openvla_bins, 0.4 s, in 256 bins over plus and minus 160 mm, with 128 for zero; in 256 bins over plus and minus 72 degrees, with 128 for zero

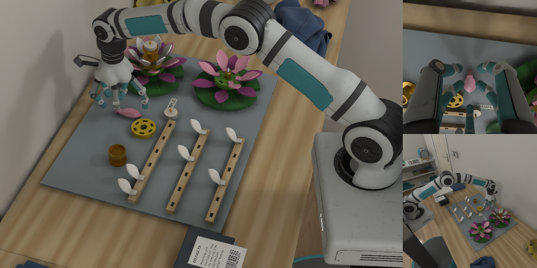R -237 -95 1766, -3 71 71, 91 -28 32, 76, tips 0 -37 147, 35 -11 147, 12 16 147, -48 66 147, -19 -6 147. Base. Camera 1246, 3 -71 -71

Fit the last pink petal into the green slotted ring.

127 136 136 127 129 128 125 128 128 128 128 128 128 128 128 128 128 128 128 128 128 128 128 128 128
